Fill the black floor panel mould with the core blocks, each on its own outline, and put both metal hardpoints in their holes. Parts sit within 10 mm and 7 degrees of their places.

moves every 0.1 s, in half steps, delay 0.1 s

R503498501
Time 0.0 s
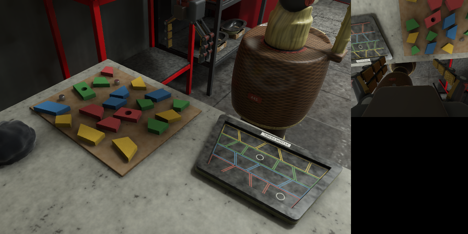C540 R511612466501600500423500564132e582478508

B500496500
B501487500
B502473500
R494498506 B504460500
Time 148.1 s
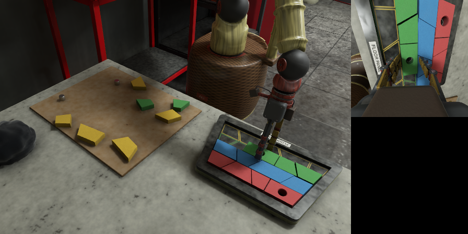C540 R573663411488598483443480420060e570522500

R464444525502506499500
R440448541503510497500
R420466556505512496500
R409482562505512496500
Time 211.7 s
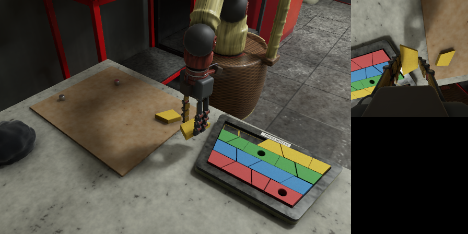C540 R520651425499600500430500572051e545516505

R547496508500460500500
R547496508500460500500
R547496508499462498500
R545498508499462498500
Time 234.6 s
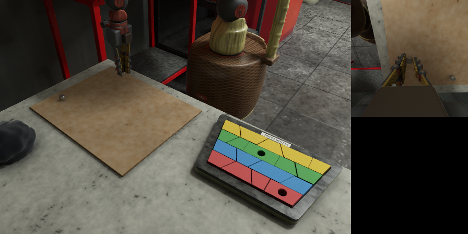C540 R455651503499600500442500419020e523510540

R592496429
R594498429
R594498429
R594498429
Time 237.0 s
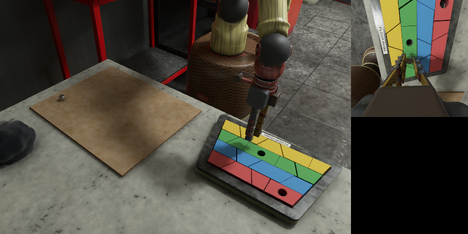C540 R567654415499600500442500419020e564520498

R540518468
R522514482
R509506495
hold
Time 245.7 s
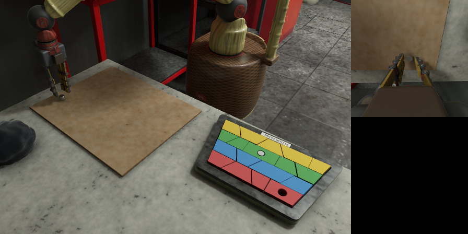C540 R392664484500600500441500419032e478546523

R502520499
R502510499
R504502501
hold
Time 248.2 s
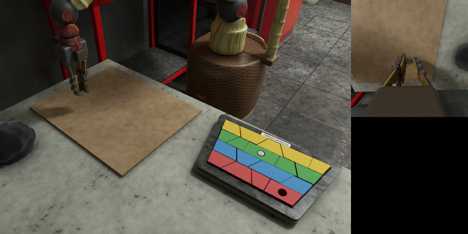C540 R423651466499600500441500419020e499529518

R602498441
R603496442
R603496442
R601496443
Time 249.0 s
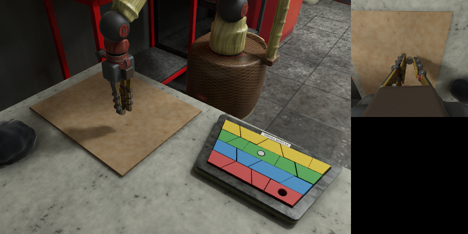C540 R465651441499600501441500419020e520522509

R599496442
R599498444
R599496444
R599496444
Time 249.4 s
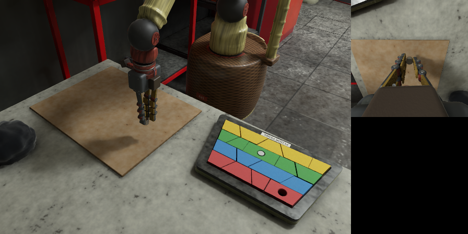C540 R485651429499600501441500419020e529521504

R599496444497500497500
R599496444
R599496442
R601496441
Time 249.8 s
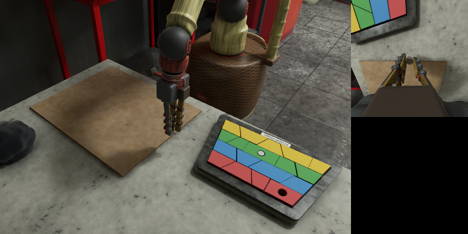C540 R506651417500600500441500419020e538522498

R601496443
R599496444
R599496444
R599496444
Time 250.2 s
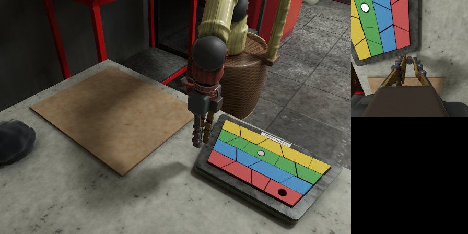C540 R527651404499600500441500419020e547525491

R599496444
R600496446
R600498446
R599498444
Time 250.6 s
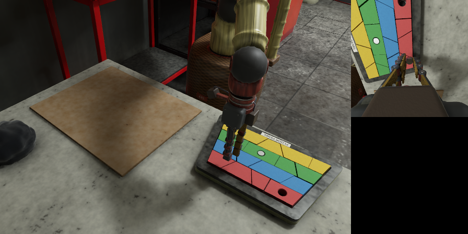C540 R548651392499600500441500419020e556530484

R599500442
R597506444
R594512448
R580518456
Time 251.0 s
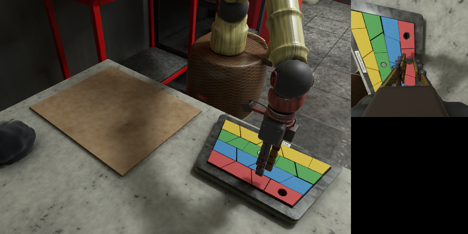C540 R568653380499600501441500419020e565538475

R565520466
R541518478
R523512488
R509504497
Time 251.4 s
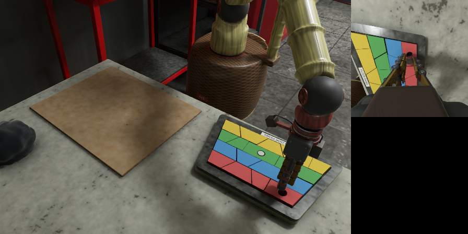C540 R578658374500600500441500419020e570544470

hold
hold
hold
R501496502
hold
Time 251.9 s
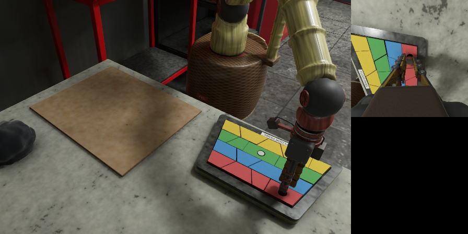C540 R579658374500600500441500419020e570545470

R499496504
R497494505
hold
hold
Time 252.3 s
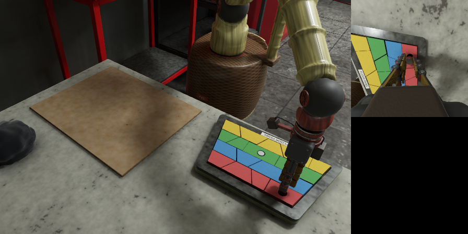C540 R579658374500600500441500419020e570544471

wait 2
R501498502
R502500499
R502502499
R502502499
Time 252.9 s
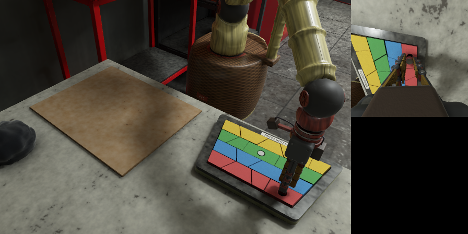C540 R579658374500600500441500419020e570545470

R501502502
R501504502
R499508504
R499510504
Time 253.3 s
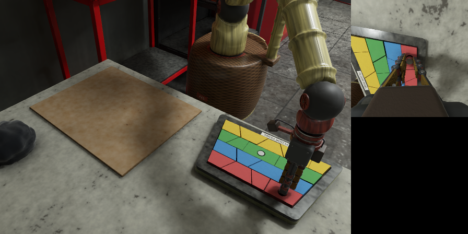C540 R579660373500600500441500419020e570546469

R499508504
R501506502
R501506502
R499504503
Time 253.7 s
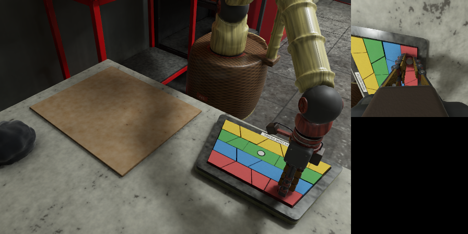C540 R579662373500600500441500419020e570547469

hold
hold
hold
R501496504500500500511
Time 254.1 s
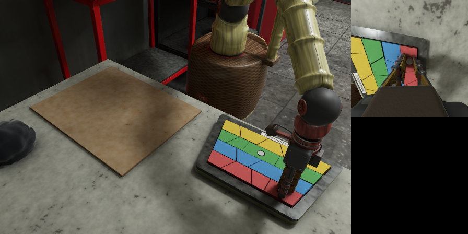C540 R579663373500600500441500419020e570547469

hold
hold
hold
hold
hold
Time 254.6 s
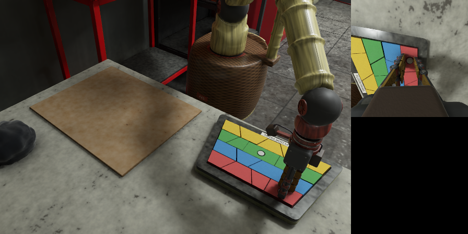C540 R579663373500600500441500419032e570547469

hold
R499490503
R499478503
R497456505
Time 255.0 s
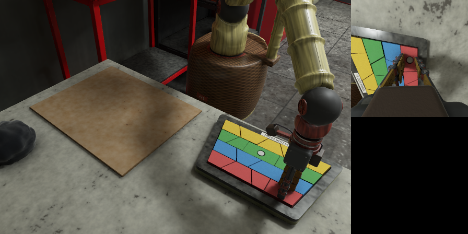C540 R579662373500600500441500419032e570547469

R493432511500500500540
R478416522500500500540
R460412539500500500540
R441426556500500500540
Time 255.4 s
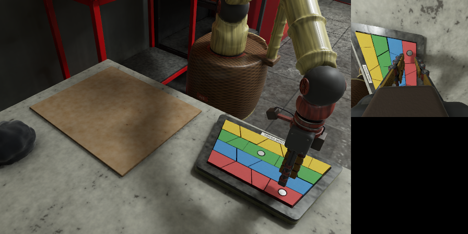C540 R575647377500600500441500419033e568537476

R427442566500500500540
R421462573502500499540
R420474575502500499540
R418482576503500501540
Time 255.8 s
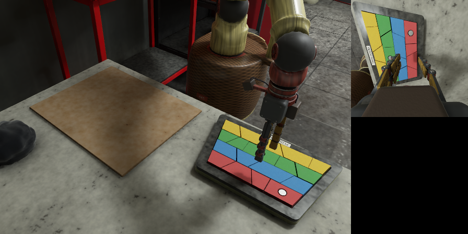C540 R559638391501600499441500419064e560525488

R416486578501500502540
R416486578501500502540
R416486578503500501540
R416486577503500501540
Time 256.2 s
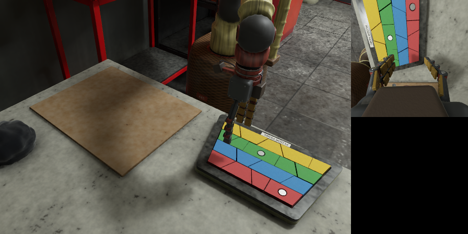C540 R542636407500600499441500419100e554517500

R416488577503500501533
R416488578
R416486577
R416486578
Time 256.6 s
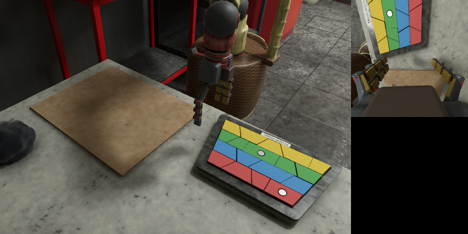C540 R525634423500600500442500419132e548511511

R416488578
R416488577
R417486574
R423488568
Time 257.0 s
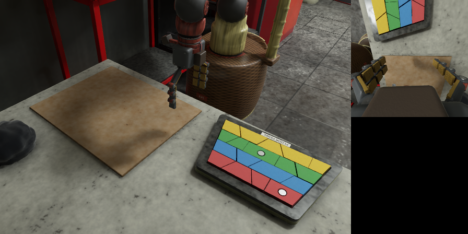C540 R508632438501600500442500419132e544508521

R435488559
R453492543
R469492527501500502500
R484496516
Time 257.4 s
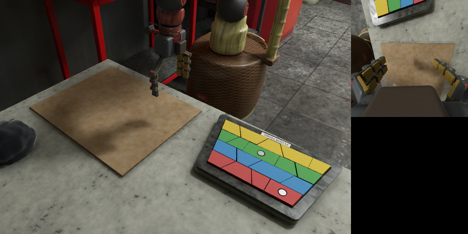C540 R497631447501600500442500419132e542507526

hold
hold
hold
hold
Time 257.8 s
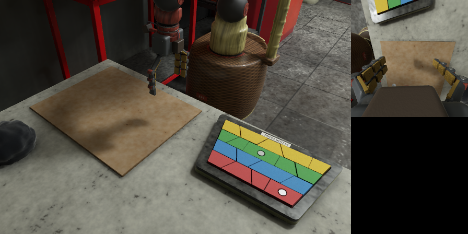C540 R497631448500600500442500419132e542506526

hold
hold
hold
hold
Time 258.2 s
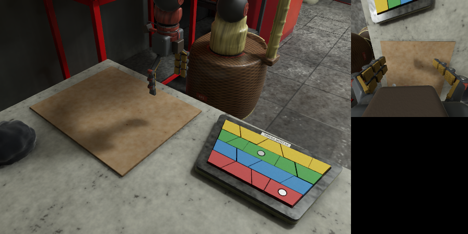C540 R497631448500600500442500419132e542506526

hold
hold
hold
hold
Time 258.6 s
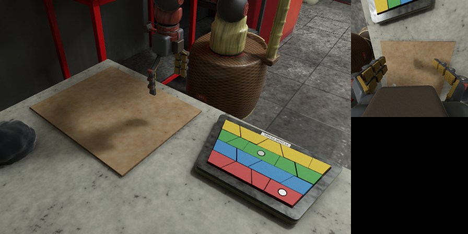C540 R497631448500600500442500419132e542506526

done
